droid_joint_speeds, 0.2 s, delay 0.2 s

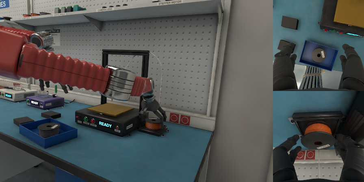R joints 68 57 -67 57 -111 55 109, 669 -600 916, 48 -15 -87, 30 95 0, 103, tips 19 -61 147, 18 58 147, -18 58 147, -18 -61 147. L joints 107 1 -96 92 -94 80 -6, 488 -120 1076, 32 -6 -95, -13 -99 2, 126, tips 18 74 147, 18 -74 147, -18 -74 147, -18 74 147. Torso joints 472. Camera -307 -698 1226, 97 20 -15, 21 -98 6

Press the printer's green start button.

[0.10, 0.38, 0.08, 0.68, -0.01, 0.35, 0.28, 0.11, 0.000, 0.000, 0.000, 0.000, 0.000, 0.000, 0.000, 0.000, 0.000, 0.000, 0.006, 0.000, -0.25, -0.41, -0.42, -0.17, -0.87, -0.32, 0.39, 0.00, 0.000, 0.000, 0.000, 0.000, 0.000, 0.000, 0.000, 0.000, 0.000, 0.000, 0.000, 0.000, 0.000]
